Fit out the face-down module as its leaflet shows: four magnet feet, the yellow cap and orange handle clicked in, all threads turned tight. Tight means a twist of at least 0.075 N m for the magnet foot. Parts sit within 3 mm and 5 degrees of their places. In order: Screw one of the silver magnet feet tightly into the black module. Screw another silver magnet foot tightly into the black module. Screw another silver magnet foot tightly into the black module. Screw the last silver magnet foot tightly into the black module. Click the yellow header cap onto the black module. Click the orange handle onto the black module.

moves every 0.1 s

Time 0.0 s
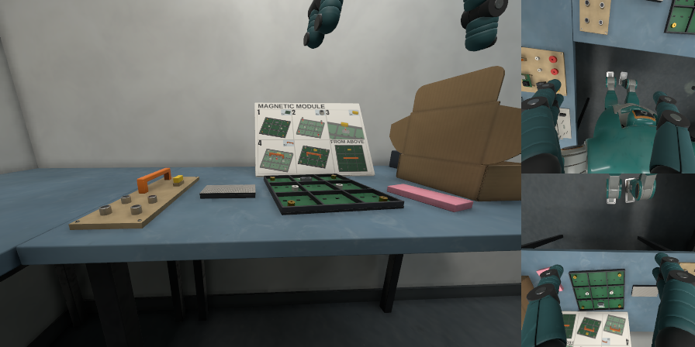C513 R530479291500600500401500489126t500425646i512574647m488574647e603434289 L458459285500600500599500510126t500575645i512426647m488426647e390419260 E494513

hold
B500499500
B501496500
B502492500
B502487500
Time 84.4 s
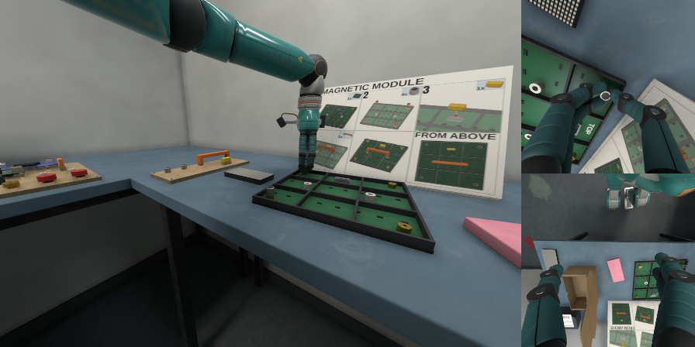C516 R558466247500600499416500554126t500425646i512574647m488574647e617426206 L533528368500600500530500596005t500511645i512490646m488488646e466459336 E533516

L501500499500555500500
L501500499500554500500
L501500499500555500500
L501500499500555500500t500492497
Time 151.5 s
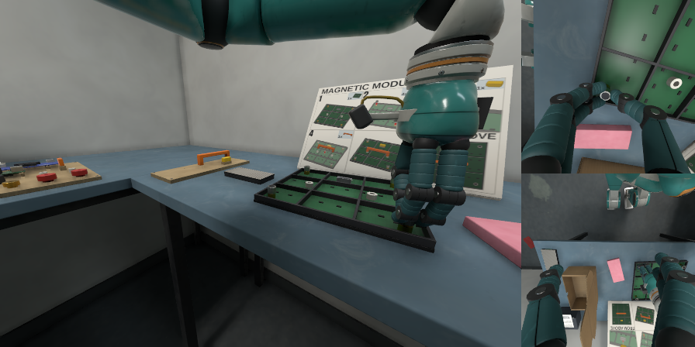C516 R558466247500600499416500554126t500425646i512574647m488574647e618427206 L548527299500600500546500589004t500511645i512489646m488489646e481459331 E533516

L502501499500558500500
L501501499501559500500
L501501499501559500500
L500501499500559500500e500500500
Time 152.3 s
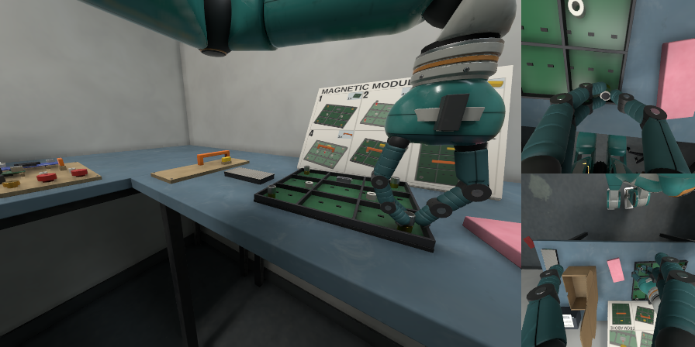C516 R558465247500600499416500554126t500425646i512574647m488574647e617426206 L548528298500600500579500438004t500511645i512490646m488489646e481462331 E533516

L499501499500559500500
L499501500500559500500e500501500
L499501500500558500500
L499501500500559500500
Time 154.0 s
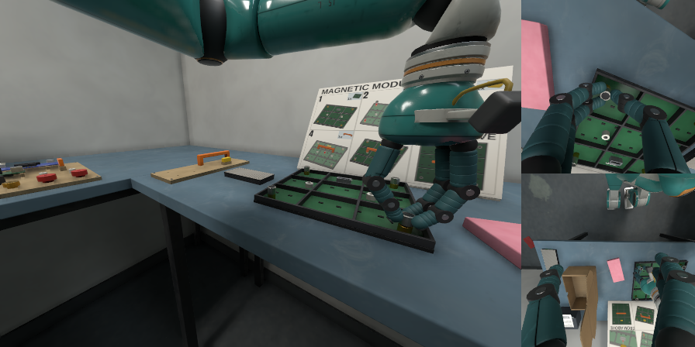C516 R558466247500600499416500554126t500425646i512574647m488574647e617427206 L546528298500600500403500524005t500511645i512489646m488489646e479465332 E533516

L501500500500494500500t500502500i500498500m500499500
L501500499500487500500t500503500i500497500m500497500
L500500499500469500500t500503500i500495500m500496500
L501500499500452500500t500503500i500496500m500495500e502496499
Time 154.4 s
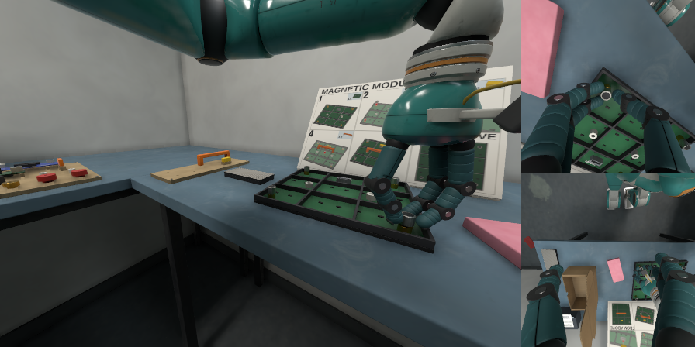C516 R558466247500600499416500554126t500425646i512574647m488574647e617427206 L547528298500600500401500490012t500515645i512486646m488486646e480465332 E533516

L501500499500445500500
L501499499500444500500t500503500
L501500499500443500500i500499500
L502500500500443500500t500502500i500498500m500499500
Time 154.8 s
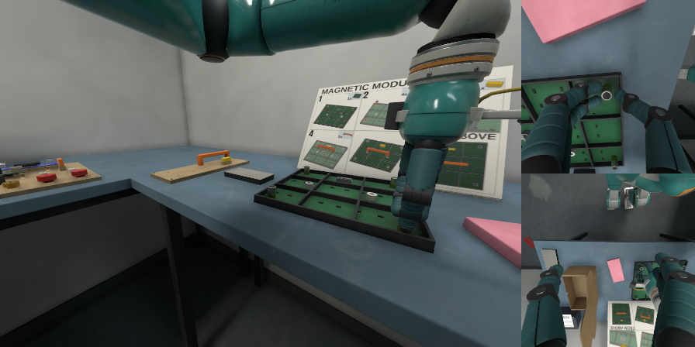C516 R558466247500600499416500554126t500425646i512574647m488574647e617427206 L547528298500600500442500419017t500518645i512484646m488483646e480464332 E533516

L501500500500443500500i500498501e500497500
L501500500500443499500
L501500500500443499500
L501500501500444500500e502497499
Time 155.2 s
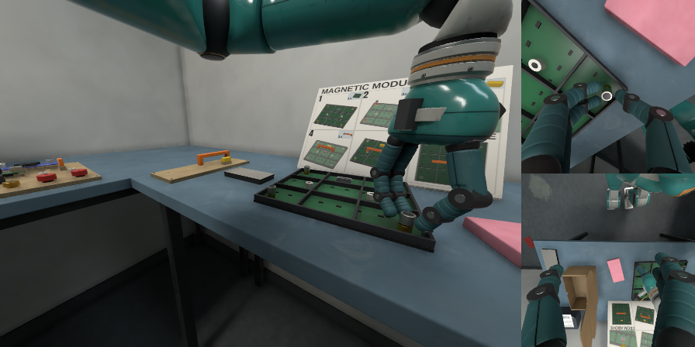C516 R558466247500600499416500554126t500425646i512574647m488574647e617426206 L548528298500600500523500403019t500518645i512482647m488483646e481463332 E533516

L501500501500443500500
L501500501500443500500m500499501
L500500501500443500500
L500500501500443500500e501495499
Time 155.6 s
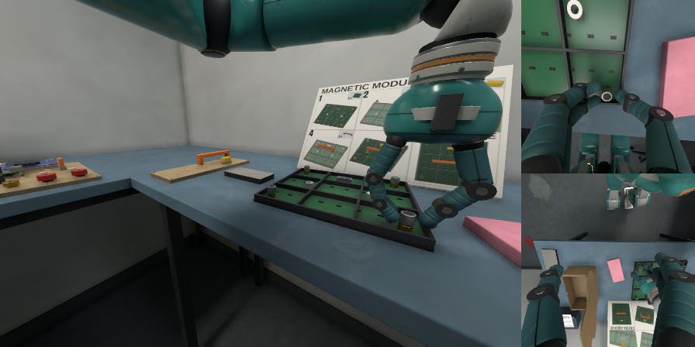C516 R558465247500600499416500554126t500425646i512574647m488574647e617426206 L548527298500600500588501453020t500518645i512482647m488482647e481462331 E533516

L500500501500444499500
L500500501500443499500
L500500500499443500500
L500500501499443500500
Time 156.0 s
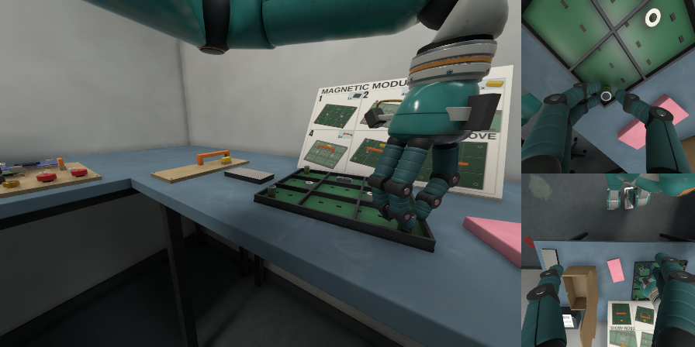C516 R558466247500600499416501554126t500425646i512574647m488574647e617426206 L548527299500600500593500536020t500518645i512482647m488482647e481461331 E533516

L499500501500443500500e499495500
L499500501500443500500
L499499500500443500500
L499500500500443500500
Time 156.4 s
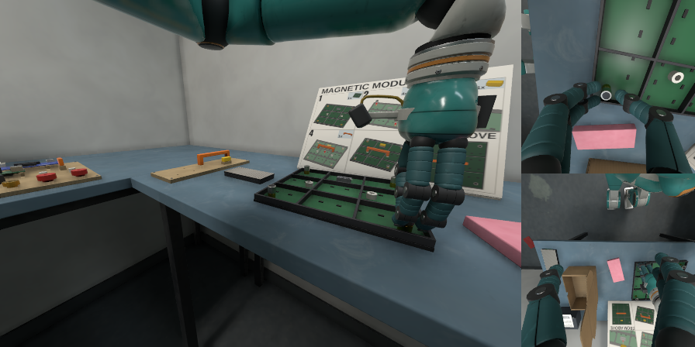C516 R558465247500600499416500554126t500425646i512574647m488574647e617426206 L547527299500600500535500594020t500518645i512482647m488482647e480459331 E533516

L499500500500443500500e500493499
L499500500500443500500
L499500500500443500500
L499501500499447500500
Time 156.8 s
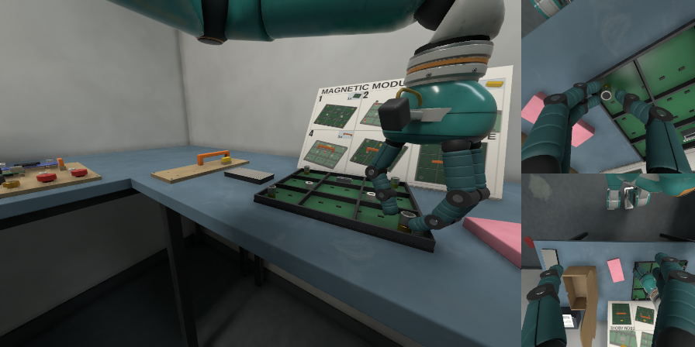C516 R558466247500600499416501554126t500425646i512574647m488574647e617426206 L547528299500600500453500588020t500518645i512482647m488482647e480457331 E533516

L500500500500467500500
L500500500500487500500
hold
hold
Lt500496501i500504500m500505500
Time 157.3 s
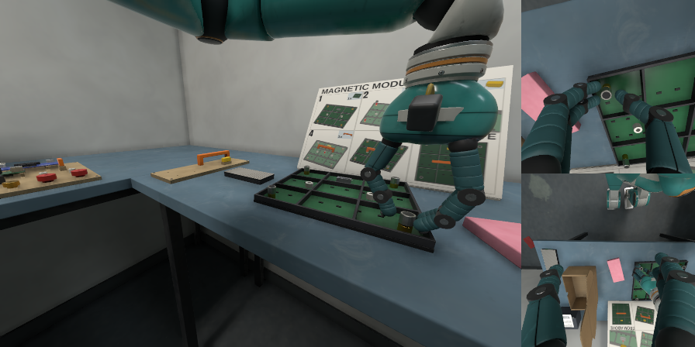C516 R558466247500600499416500554126t500425646i512574647m488574647e617426206 L547528299500600500436500577020t500518645i512482647m488482647e480457331 E533516

Li500505500m500506500
Lt500495500i500505500m500506500
Lt500495500i500505500m500505500
Lt500495498i500503499m500504499
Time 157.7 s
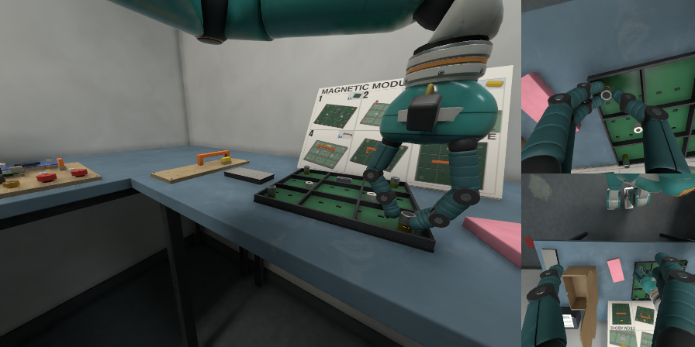C516 R558466247500600499416500554126t500425646i512574647m488574647e617426206 L547528299500600500436500577009t500514646i512487647m488488647e480457331 E533516

Lt500491496i500506497m500506497
L500500500500503500500i500506497m500506497
L500500500500517500500i500506498
L501499500500533500500t500492497i500506498m500505498
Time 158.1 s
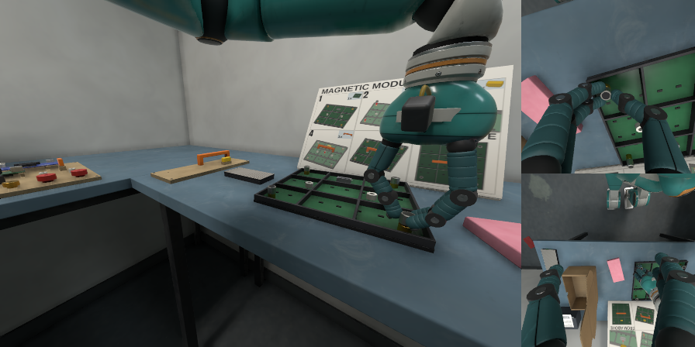C516 R558466247500600499416500554126t500425646i512574647m488574647e617426206 L547528299500600500444500583005t500511645i512488646m488490646e480457331 E533516

L501499500500545500500t500491497i500507498m500506498
L501499500500552500500t500493498i500505499m500504499
L501499500500554500500t500493497i500505498e500500500
L501500500500555500500m500505498
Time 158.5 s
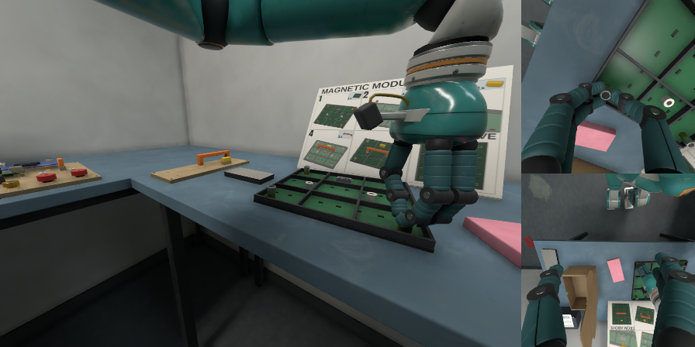C516 R558466247500600499416500554126t500425646i512574647m488574647e617426206 L547528299500600500514500599005t500511645i512488646m488489646e480459331 E533516

L501500500501555500500
L501500499501555500500t500494497i500505498m500505498
L501500499500555500500m500504498
L501500499500555500500t500494498
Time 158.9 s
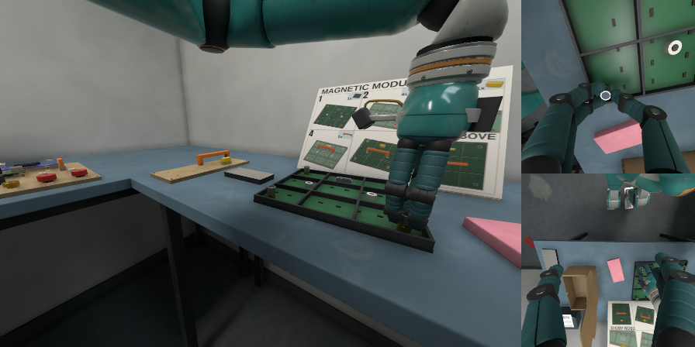C516 R558466247500600499416500554126t500425646i512574647m488574647e617427206 L548528299500600500582500557005t500511645i512488646m488490646e481461331 E533516

L501500499500555500500e500499500
L501500499500555500500t500493497i500506498m500505498
L500500499500555500500
L500500498500555500500
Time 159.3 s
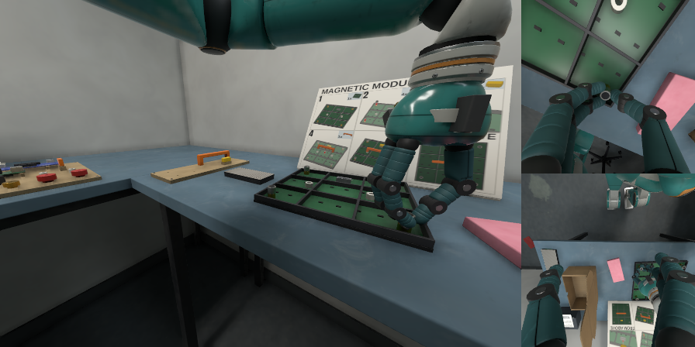C516 R558466247500600499416500554126t500425646i512574647m488574647e617427206 L548528298500600500598500478005t500511645i512488646m488489646e481461331 E533516

L500500499500556500500
L499500499500555500500
L499500499500554500500
L499500499500554500500e500499500
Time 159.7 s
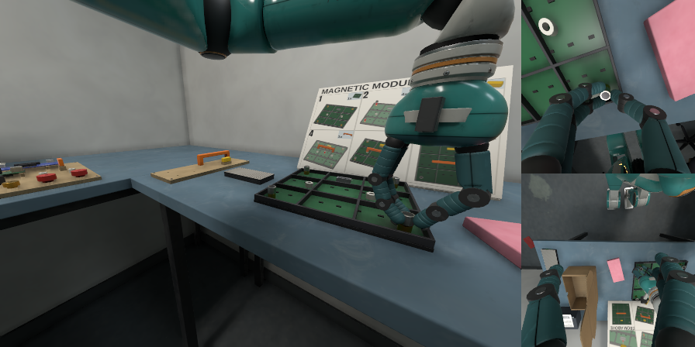C516 R558466247500600499416500554126t500425646i512574647m488574647e617426206 L548528297500600500550500414005t500511645i512488646m488489646e481463331 E533516

L499500499500555500500
L499500499500555500500
L498500500500556500500
L498500500500556500500
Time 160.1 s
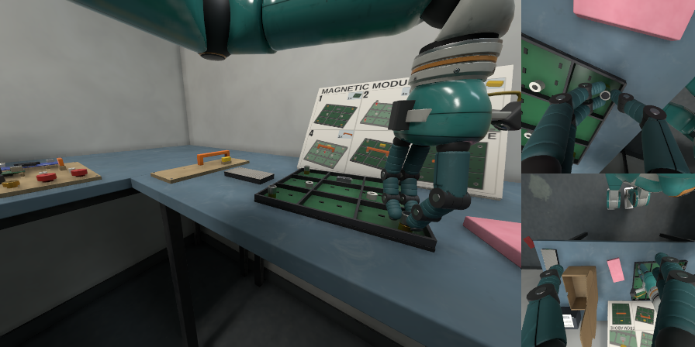C516 R558465247500600499416500554126t500425646i512574647m488574647e617426206 L547528297500600500470500405005t500511645i512488646m488489646e481463332 E533516

L498500500500555500500
L499500501500554500500e497498501
L499500501500554500500
L499500501500555500500
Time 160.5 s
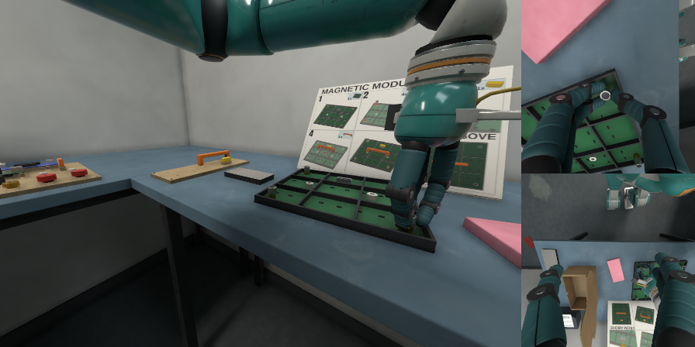C516 R558466247500600499416500554126t500425646i512574647m488574647e617426206 L547528298500600500410500456005t500511645i512488646m488489646e480463332 E533516

L499500501500556500500
L500500501500552500500
L500500501500532500500
L500500500t500495498i500505498m500504499
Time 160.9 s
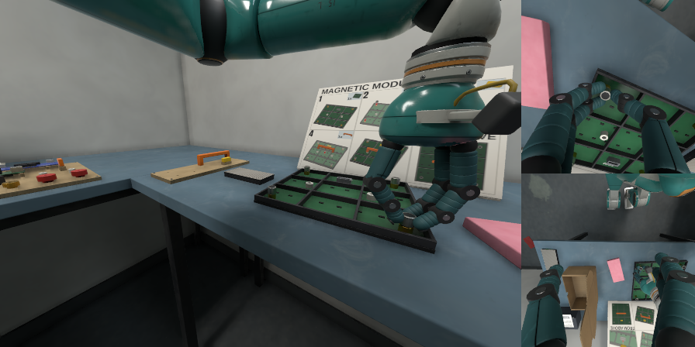C516 R558466247500600499416501554126t500425646i512574647m488574647e617427206 L546528298500600500403500524005t500511645i512488646m488489646e479465332 E533516

Lt500496498m500503499
hold
Lt500497499i500503499
Lt500499500i500501500m500501500
L500499500500499500500t500501500i500499500m500499500
L500499500500494500500t500502500i500498500m500498500
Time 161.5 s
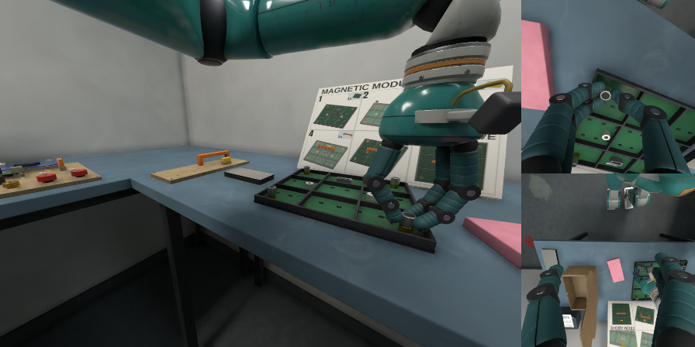C516 R558466247500600499416500554126t500425646i512574647m488574647e617427206 L547528298500600500403500524007t500512645i512488646m488489647e479465332 E533516

L500500499500487500500t500503500i500496500m500496500
L500500499500470500500t500504500i500495500m500495500
L501500499500452500500t500505500i500495500m500494500e502496499
L501500499500445500500i500498500m500496500
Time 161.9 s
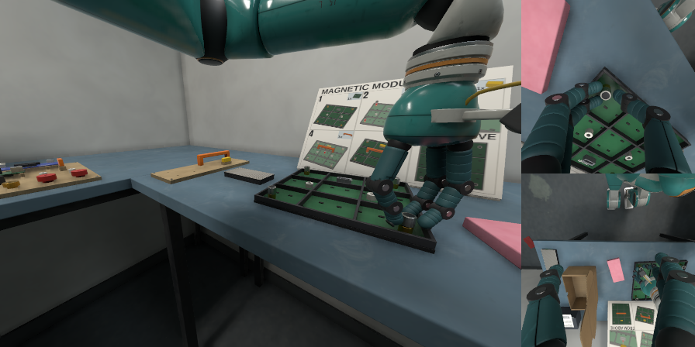C516 R558466247500600499416500554126t500425646i512574647m488574647e617427206 L547528298500600500402500481016t500516645i512483646m488484646e480464332 E533516

L501500499500444500500i500499500m500498500
L501500499500443500500
L502500500500442500500t500501500
L502500500500442500500e502495499
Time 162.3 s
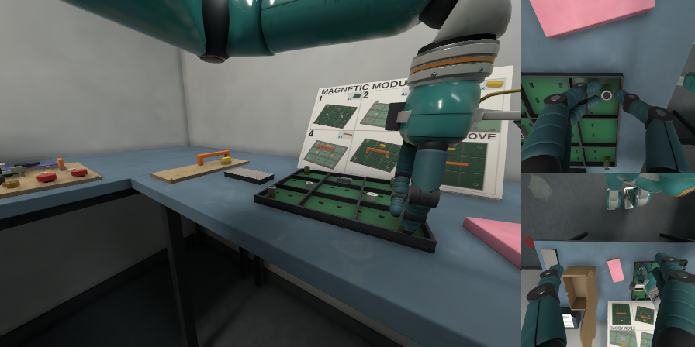C516 R558466247500600499416500554126t500425646i512574647m488574647e617427206 L547528298500600500450500413019t500519645i512482646m488482646e481464332 E533516

L501500500500443500500
L501499500500443499500
L501500501500443499500
L501500501500443500500
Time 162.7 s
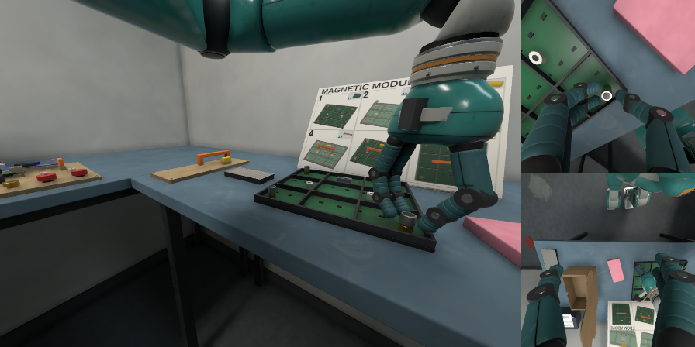C516 R558466247500600499416500554126t500425646i512574647m488574647e617426206 L548528298500600500532500405020t500519645i512482646m488482646e481462332 E533516

L501500501499443500500e501495499
L501500501500443500500
L500500501500443500500
L500500500500443500500
